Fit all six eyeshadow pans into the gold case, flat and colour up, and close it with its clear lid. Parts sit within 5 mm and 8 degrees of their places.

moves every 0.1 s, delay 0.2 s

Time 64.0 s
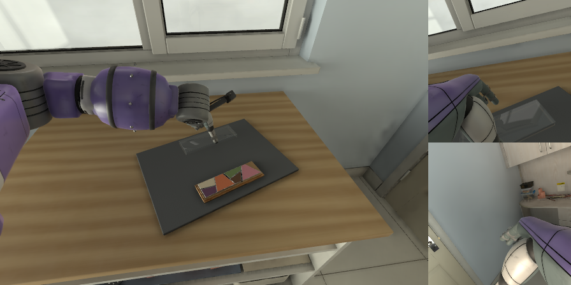C542 R617505218568560543553500415096t515488623i521606624m504606625r487607622e571482146 L495600373530594518547502412054t515501624i515407625m506456574r490460566e422540321 E535542

hold
hold
L500510501500499500500t500494501i500504500
L499518502500498500500
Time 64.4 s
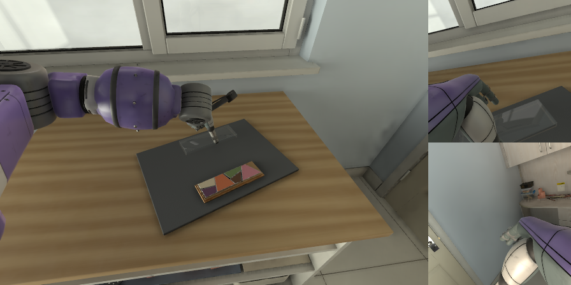C542 R617505218568560543553500415096t515488623i521606624m504606625r487607622e572482146 L495600373529594518547502412054t515501624i515407625m506456574r490460566e422540321 E535542

L500520502t500495500i500504500
L500514501t500496500i500503500
L500509500t500501500i500501500
L500505499t500498500i500503500
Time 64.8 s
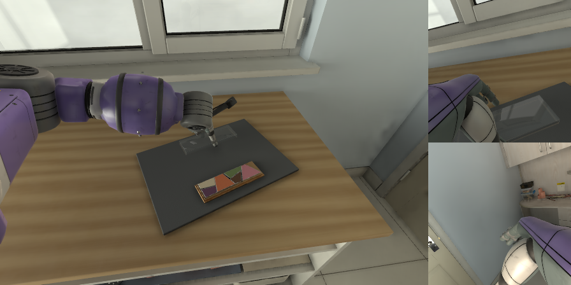C542 R617505218568560543553500415096t515488623i521606624m504606625r487607622e572482146 L495606374529594518549502413046t515495625i515411625m506456574r490460566e423543321 E535542

L500502500t500501500i501500500
hold
Li500499500
hold
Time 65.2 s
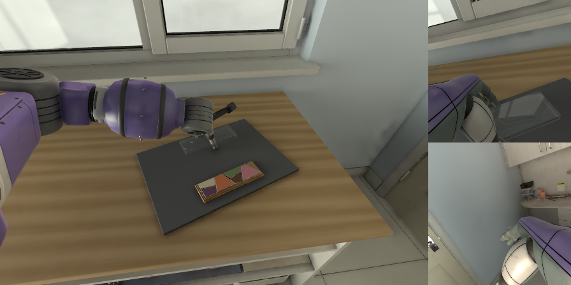C542 R617505218568560543553500415096t515488623i521606624m504606625r487607622e572482146 L495608374529594518549502413045t515495625i515412625m506456574r490460566e423543321 E535542

Lt500499500i499503500
Lt500496500i500505500
hold
Li500505500
Lt500497500i500505500
Lt500497500i500505500
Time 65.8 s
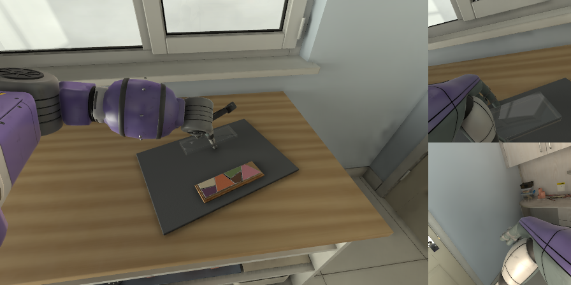C542 R617505218568560543553500415096t515488623i521606624m504606625r487607622e572482146 L495608374529594518549502413040t515492625i515417625m506456574r490460566e423543321 E535542

Lt500497500i500501500
Lt500499500i500502500
Lt501494500i501507500m500500498r500500498
Lm500500497r500500497
Lt501493499i501508499m500500497
Lt500492499m500500497r500500497
Lm500500497r500500497
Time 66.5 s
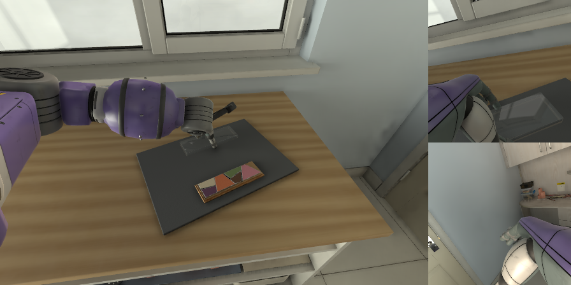C542 R617505218568560543553500415096t515488623i521606624m504606625r487607622e572482146 L495608374529594518549502413037t515491625i515420626m506456572r490460563e423543321 E535542

Lt500492500m500500497
Lm500500497r500500497
hold
Lm500500497r500499498
hold
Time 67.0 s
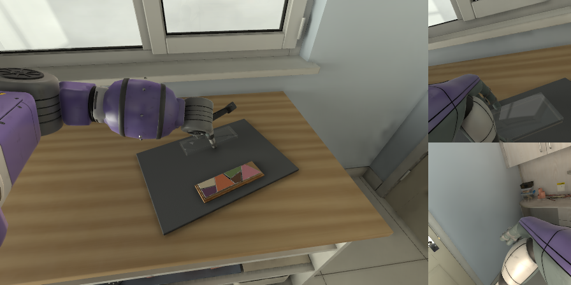C542 R617505218568560543553500415096t515488623i521606624m504606625r487607622e572482146 L495608374529594518549502413037t515490624i515421625m506456567r490460559e423543321 E535542

L500499500
L500493500m500499499r499499499
L500485499
L502476493499500500500
L506471484498500499500e496488500
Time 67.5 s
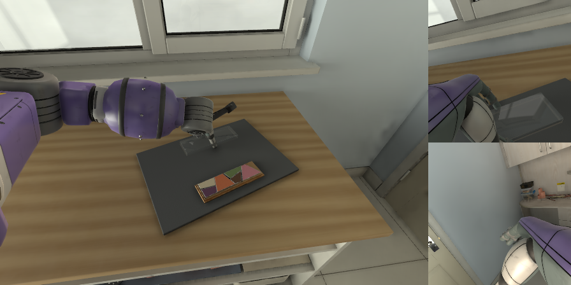C542 R617505218568560543553500415096t515488623i521606624m504606625r487607622e572482146 L495606374529594518549502413037t515490624i515421625m506456564r490458557e423542321 E535542

L512472469496500499500e501488502
L517479457495501499500e505492503
L519487451494501498500
L520493449494501498500
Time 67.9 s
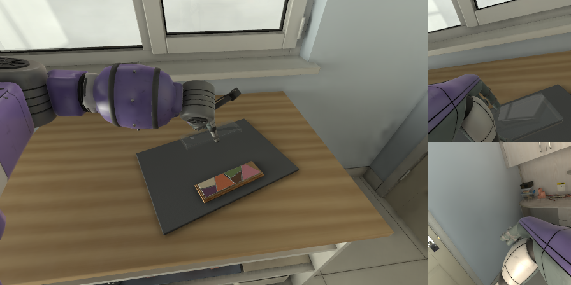C542 R617504218568560543553500415096t515488623i521606624m504606625r487607622e571482146 L498595365530594515549498413037t515490624i515421625m506455564r489458557e423538321 E535542

L519502450493501499500
L518509454494501499500
L514519465495501499500e516508505
L509524478497500499500
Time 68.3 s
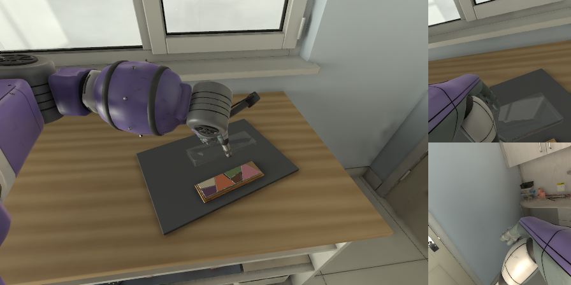C542 R617505218568560543553500415096t515488623i521606624m504606625r487607622e571482147 L505594344532594507547490413037t515490624i515421625m506455564r489458557e428540324 E535542

L504518489
L501508496499500500500
hold
hold
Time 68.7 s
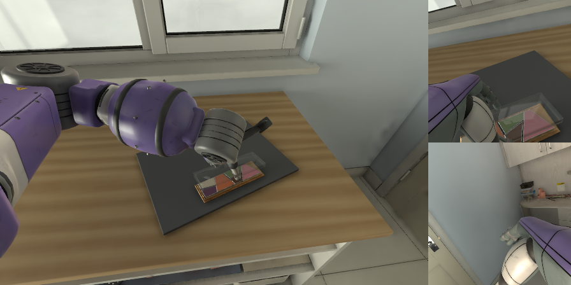C542 R617505218568560543553500415096t515488623i521606624m504606625r487607622e571482146 L509601336533594504547486413037t515490624i515421625m506455564r489458557e431543324 E535542

L500502499501499500500
L500505498
L501507498501499500500
L500506500
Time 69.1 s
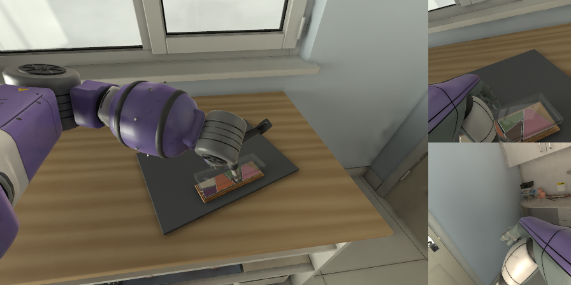C542 R617504218568560543553500415096t515488623i521606624m504606625r487607622e571482146 L509602336533594504548487413037t515490624i515421625m506455564r489458557e432544324 E535542

L500506500
L499505500
L499504499
L497502498
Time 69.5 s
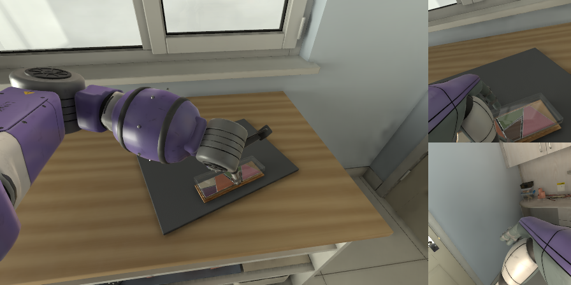C542 R617504218568560543553500415096t515488623i521606624m504606625r487607622e571482146 L509604335533594505548487413037t515490624i515421625m506455564r489458557e433545324 E535542

L497501498501500498500
L498502498502499497500
L500502497
L502501496501500499500
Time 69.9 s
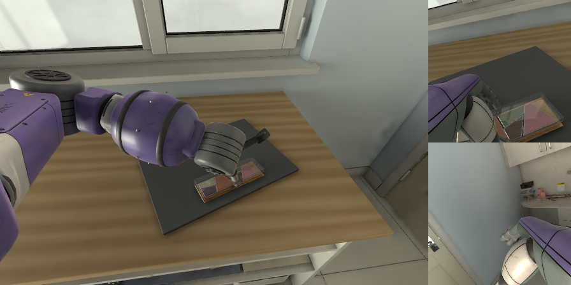C542 R617505218568560543553500415096t515488623i521606624m504606625r487607622e571482146 L508605335535594506548487413037t515490624i515421625m506455564r489458557e431545324 E535542

L503501496504500501500
L502502497507500504500
L502503498509500505500
L502503498509500505500
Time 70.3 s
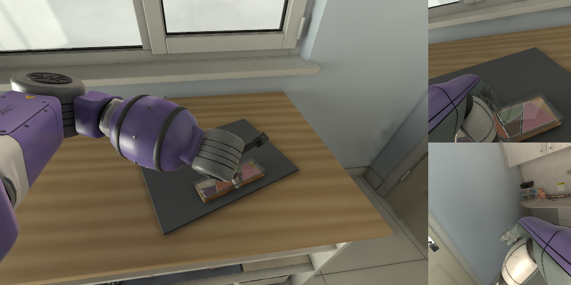C542 R617504218568560543553500415096t515488623i521606624m504606625r487607622e572482146 L509606334535593510549491413037t516490624i515420625m506455564r489458557e434547324 E535542

L501502499506500503500
hold
hold
L500501500500500501500t500495500i500506500
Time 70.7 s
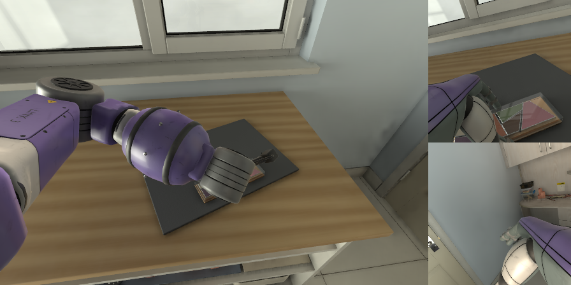C542 R617505218568560543553500415096t515488623i521606624m504606625r487607622e571482147 L509607334530593519549503413037t515490624i515420625m506455564r489458557e438549325 E535542

Lt500498500i500502500
Lt500501500i500499500
L500500500t500501500i500499500
L500495500t500502500i500498500
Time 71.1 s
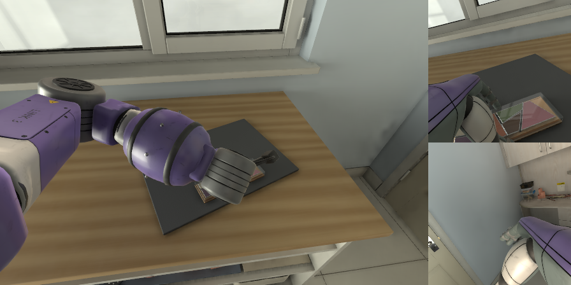C542 R617505218568560543553500415096t515488623i521606624m504606625r487607622e571482147 L509607334529594519549503413038t515491624i515419625m506455564r489458557e438549325 E535542

L500490500t500503500i500498500e499492502
L500487500t500506500i500493500m500500502r500500501
L500486500t500510500i500489500m500501505r500501505
L499484498t500506500i500490500m500501507r501502506
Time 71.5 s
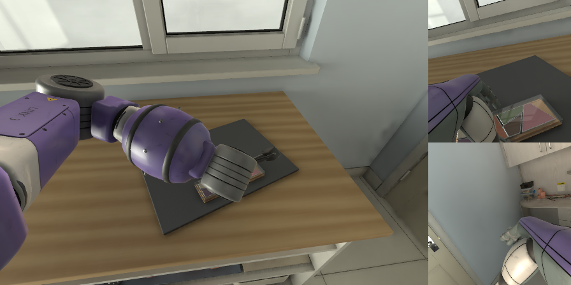C542 R617505218568560543553500415096t515488623i521606624m504606625r487607622e571482146 L509603334529594519549503413043t515494624i515416625m506455565r489458557e438547325 E535542

L497478496m500501507r501501506
L495465493r500501504
L494455491m500500503r500500503e494479503
L495460492e496480503
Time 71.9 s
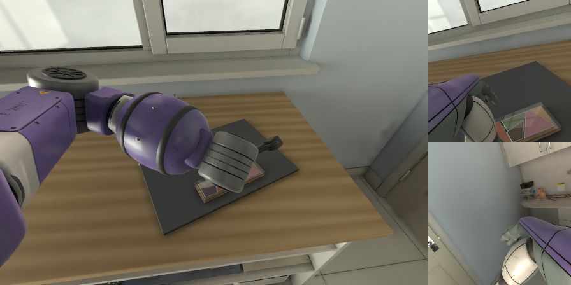C542 R617505218568560543553500415096t515488623i521606624m504606625r487607622e571482146 L508594332529594519549503413054t515500624i515406625m506457573r490460564e437544326 E535542

L497475494500500500500e498487502
L498489497
hold
L500499500
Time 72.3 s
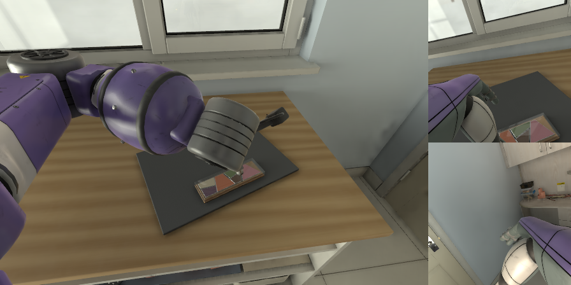C542 R617504218568560543553500415096t515488623i521606624m504606625r487607622e571482146 L506582329529594519549503413054t515500624i515406625m506456574r490460566e436537326 E535542

hold
hold
hold
hold
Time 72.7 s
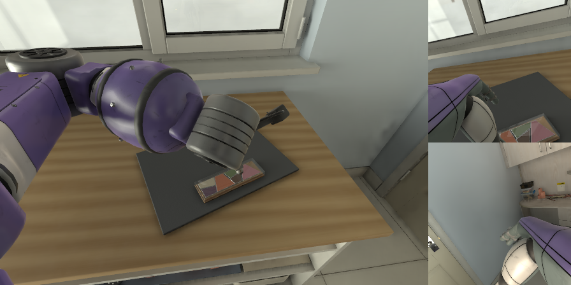C542 R617504218568560543553500415096t515488623i521606624m504606625r487607622e571482146 L506582329529594519549503413054t515500624i515406625m506456574r490460566e436537326 E535542

hold
hold
hold
hold
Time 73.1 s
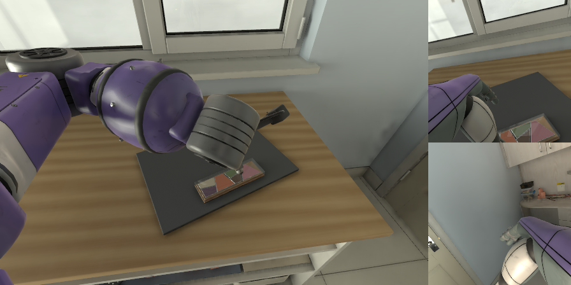C542 R617504218568560543553500415096t515488623i521606624m504606625r487607622e571482146 L506582329529594519549503413054t515500624i515406625m506456574r490460566e436537326 E535542

hold
hold
hold
hold
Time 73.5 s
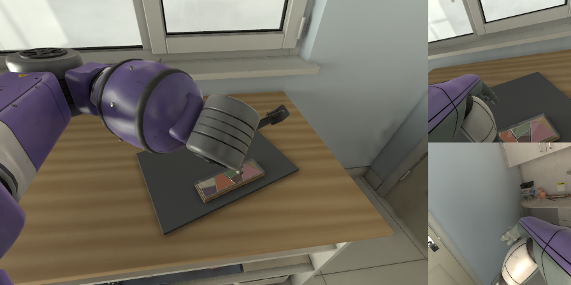C542 R617504218568560543553500415096t515488623i521606624m504606625r487607622e571482146 L506582329529594519549503413054t515500624i515406625m506456574r490460566e436537326 E535542

done
